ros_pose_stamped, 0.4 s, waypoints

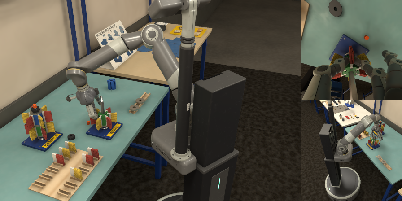R 465 313 111, 2 -24 -97, 90 -43 12, 13, tips 0 -20 176, 30 96 176, 0 16 178, -30 95 176. Base. Camera -800 831 986, 70 -49 -51, -58 -82 -1
pose: {position: {x: 0.4651, y: 0.3133, z: 0.1110}, orientation: {x: 0.843, y: 0.524, z: -0.056, w: 0.107}}
gripper: {position: 0.0127}
thumb: {thumb_x: 0.0000, thumb_y: -0.0195, thumb_z: 0.1756}
index: {index_x: 0.0303, index_y: 0.0959, index_z: 0.1755}
middle: {middle_x: 0.0000, middle_y: 0.0164, middle_z: 0.1777}
ring: {ring_x: -0.0303, ring_y: 0.0954, ring_z: 0.1759}
base: {forward: 0.0000, left: 0.0000, turn_left: 0.000}

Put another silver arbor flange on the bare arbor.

pose: {position: {x: 0.4815, y: 0.3056, z: 0.2211}, orientation: {x: 0.810, y: 0.575, z: -0.054, w: 0.107}}
gripper: {position: 0.0714}
thumb: {thumb_x: 0.0000, thumb_y: -0.0487, thumb_z: 0.1758}
index: {index_x: 0.0303, index_y: 0.1238, index_z: 0.1577}
middle: {middle_x: 0.0000, middle_y: 0.0464, middle_z: 0.1778}
ring: {ring_x: -0.0303, ring_y: 0.1237, ring_z: 0.1577}
